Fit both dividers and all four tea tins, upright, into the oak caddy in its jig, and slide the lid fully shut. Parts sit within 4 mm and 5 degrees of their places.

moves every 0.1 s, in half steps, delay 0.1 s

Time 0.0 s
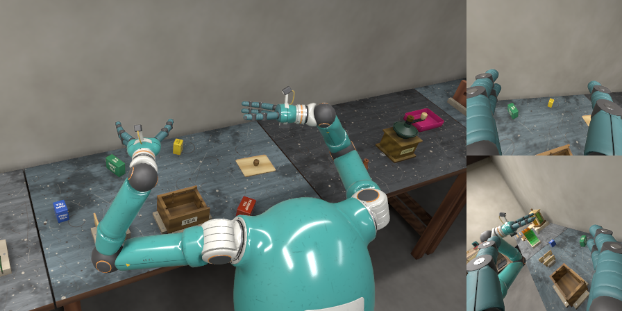C540 R536699533400508498502540592126t500425646i512574647m488574647e631752565 L461707512485507599597484516126t500575645i512426647m488426647e448773446

hold
B500502501
B499507505
B497514511
B495521516
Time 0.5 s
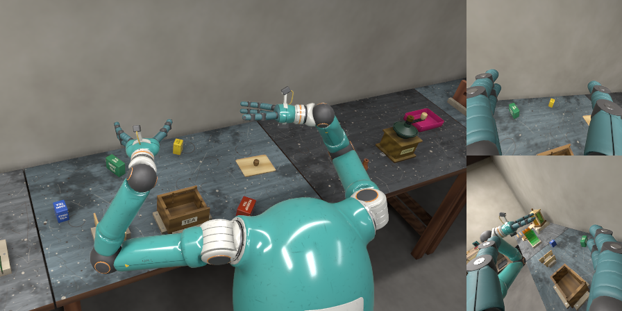C540 R534699533400508497501540592126t500425646i512574647m488574647e629752565 L460706510484507598597484517126t500575645i512426647m488426647e447773444

B494526519
B494530522
B493533525
B493534526
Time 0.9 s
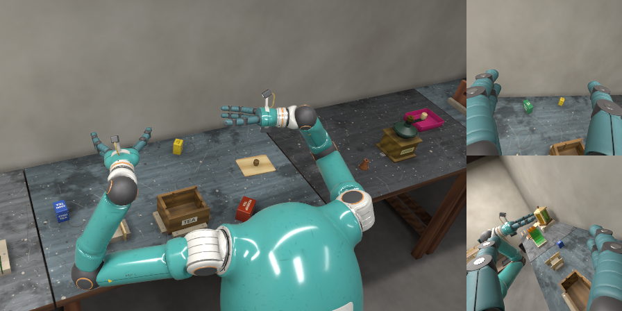C540 R519699523401508491495540591126t500425646i512574647m488574647e613752562 L446706496478507597596484523126t500575645i512426647m488426647e438773431

B493533525
B493531524
B494528521
B495523518
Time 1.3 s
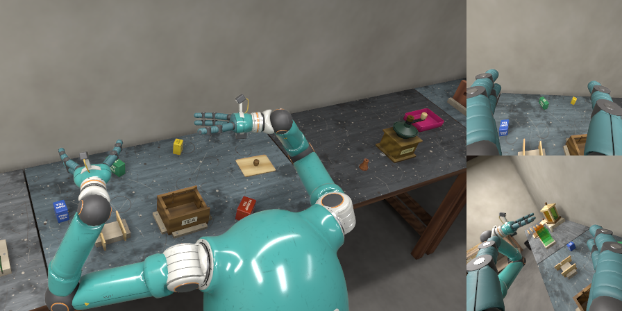C540 R501699510402508484488540591126t500425646i512574647m488574647e592752556 L430707478471507595594484530126t500575645i512426647m488426647e427773412

B496517513
B498510508
hold
hold
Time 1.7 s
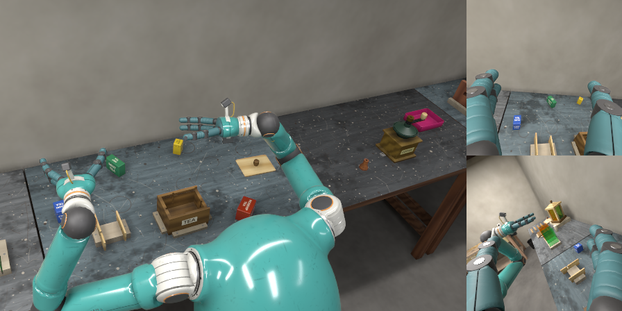C540 R493699503402508481485540590126t500425646i512574647m488574647e581752552 L423707469468507594593484533126t500575645i512426647m488426647e422773401

hold
hold
hold
hold
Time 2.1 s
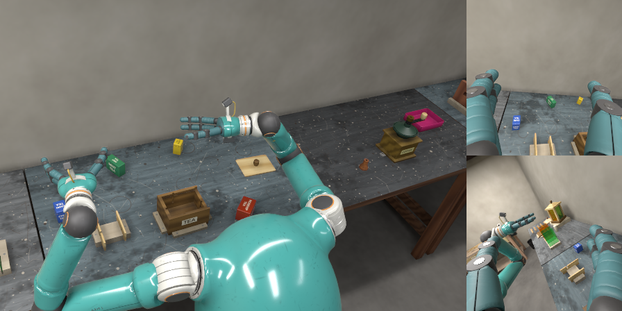C540 R493699504402508481485540590126t500425646i512574647m488574647e581752552 L424707469468507594593484533126t500575645i512426647m488426647e422773402

hold
R501502502t500501500i500499500m500499500 Lt500499500i500501500m500501500
R500508508497500495500t500509500i500491500m500491500 L499506502496500499500t500491500i500509500m500509500
R500518521495500490500t500512500i500488500m500488500 L501512504494500498500t500488500i500512500m500512500
R502534542488498484500t500511500i500489500m500489500 L501514504492500498500t500489500i500511500m500511500
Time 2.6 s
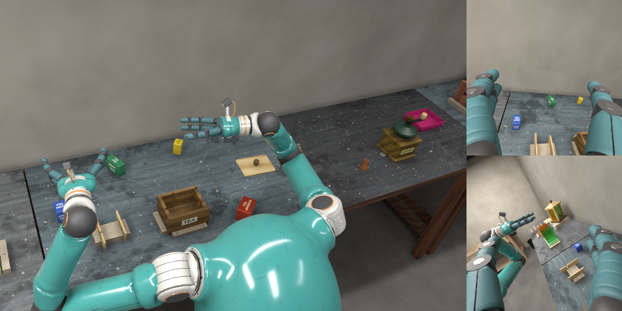C540 R493700504402509480486541590126t500427646i512571647m488571647e581752552 L424707470468508594593484533126t500573646i512428647m488428647e422773401

R502552563484498477500t500508499i500490499m500490499 L503516505490500497500t500491500i500511500m500511500
R501566582488500471500t500507500i500489500m500489500 L502524509487500496500t500493500i500511500m500511500
R499576594493502469500t500506500i500489500m500489500 L500534513481498494500t500494500i500511500m500511500
R498580599502504471500t500506500i500488500m500488500 L500540513477498493500t500494500i500511500m500511500
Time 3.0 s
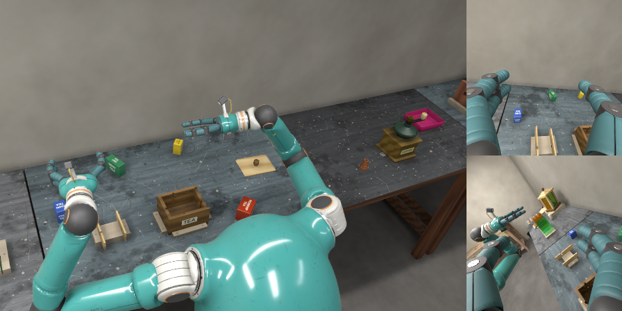C540 R494711517405523478493551586099t500440646i512556647m488556647e588756553 L424711471468516593593485534099t500560646i512443647m488443647e422772400

R495580601511504476500t500507500i500489500m500489500 L502542513477500493500t500494500i500511500m500511500
R495580601515504477500t500508500i500489500m500489500 L504546516475500493500t500493500i500511500m500511500
R495580601517502478500t500508500i500488500m500488500e513508500 L503550518471500492500t500492500i500511500m500511500
R495578601517502478500t500508500i500489500m500489500e504504499 L501552519469498491500t500491500i500512500m500512500
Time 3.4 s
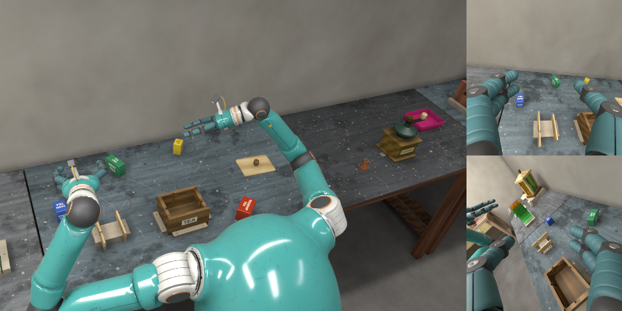C540 R493728539411541482504547588078t500448646i512543647m488543647e595759553 L424721474469534589592486538080t500553646i512456647m488456647e421768397

R495580601517502478500t500509500i500495500m500495500e502500501 L501554519471498492500t500491500i500512500m500512500
R496578599517504478500t500509500i500496500m500496500e498494501 L503554518471500492500t500491500i500512500m500512500
R496580599518504476500t500509500e491492502 L503554518469500491500t500491500i500513500m500513500
R495576601517502478500t500502499i500496499m500496499e483488501 L501552519471498492500t500489500i500513500m500513500
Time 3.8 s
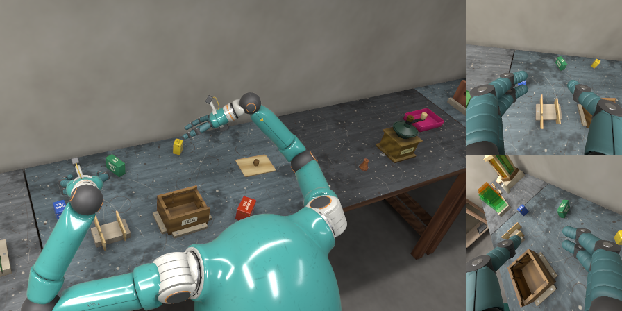C540 R492746560419557489511534593059t500458646i512535647m488535647e596760553 L425733478471554579591489541056t500542646i512469647m488469647e420762395

R495578601517502478500t500510498i500490498m500490498e477488500 L503554520471500492500t500488500i500506500m500506500
R496580599517502478500t500502500i500498500m500498500e468486501 L503554520472500490500t500487500i500506500m500506500
R494580598517502478500t500511498i500494499m500494499 L503554518472498490500t500487499
R494580598517502478500t500500501i500505501m500505501 L501554517469500491500t500497499i500504499m500504499
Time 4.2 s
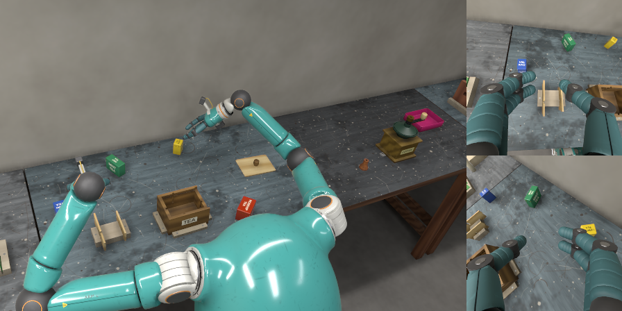C540 R492763582429571497516520597044t500466645i512528646m488528646e591757553 L426744482475572565590492544033t500529646i512480647m488480647e418754394

R491576593517500478500 L501552519471500492500t500489496i500511497m500511497
R486576577516502480500 L503554520471500492500t500497500i500501500m500501500
R481568557514502481500 L501554519471498492500t500490497i500506498m500506498
R480550534510502486500 L501554517471498492500t500501502i500496501m500496501e493472538
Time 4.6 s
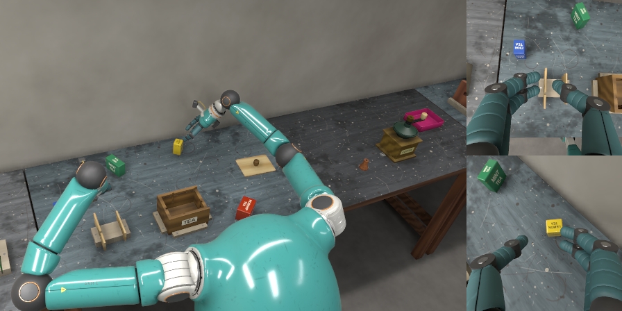C540 R490781602441581506519506598048t500467646i512532647m488532647e579753551 L426756486480586547589496545015t500519644i512487645m488487645e417742396

R481530513507500492500 L501554517471500492500t500500501
R489516503 L503556518471500492500
L503556518471500492500e494520563
R500500500 L502552515473500492500e497510553
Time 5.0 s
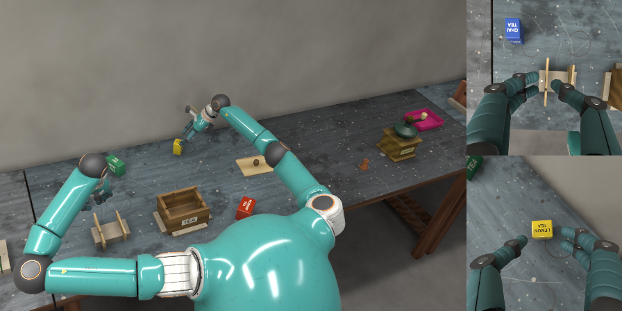C540 R487789607447584510519500598049t500466646i512532647m488532647e570750549 L426768489486595527588500547017t500518645i512484646m488484646e415741407

L500546513475500493500e498500541
L502544509477498493500e499502537
L500538508481498494500e501502534
L499532504485500495500e501502525
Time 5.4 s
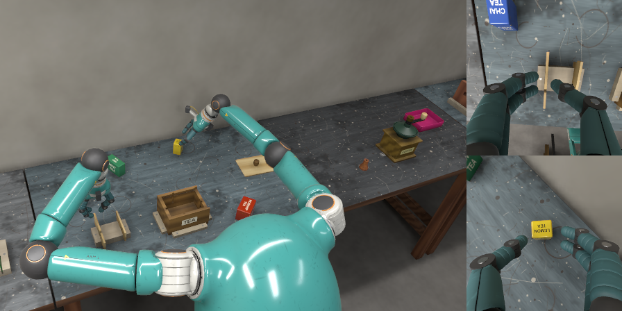C540 R487789607447584510519500598049t500466646i512532647m488532647e570750549 L427778492492599508588504547018t500518645i512484646m488484646e415742417

L499522502488500497500e501498519
L500516500492500498500e501496511
L498514499494500498500e500498506
Le501496504
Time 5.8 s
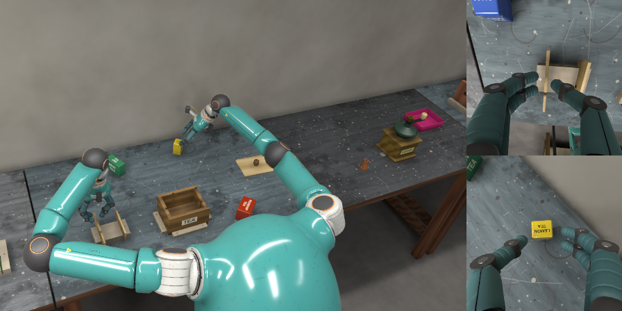C540 R487789607447584510519500598049t500466646i512532647m488532647e570751549 L427784492495600499588505546018t500518645i512484646m488484646e415742421

L500504500
hold
hold
L504506499
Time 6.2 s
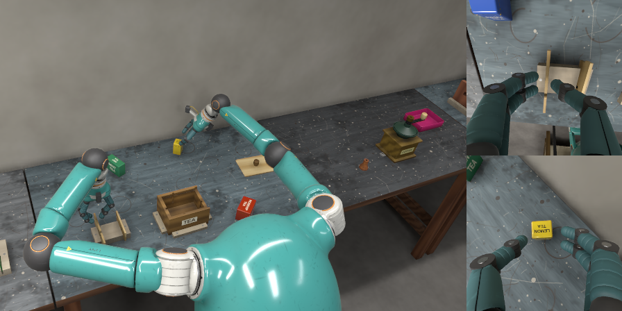C540 R487789607447584510519500598049t500466646i512532647m488532647e570750549 L427785492495600497588506546018t500518645i512484646m488484646e415742422

L509514498499502502500
L507524498
L502532499t500496500i500504500m500504500
L501530498
